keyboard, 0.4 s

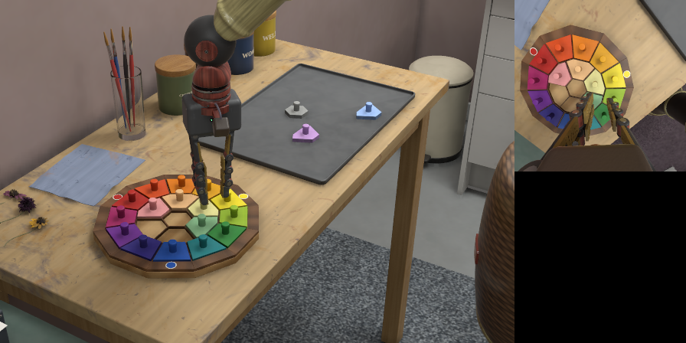R -81 784 1200, -2 100 0, 96 1 28, 27. Base. Camera 1721, 0 53 85, 100 0 0

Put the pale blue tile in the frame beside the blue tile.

> d60 r1 w79 e5
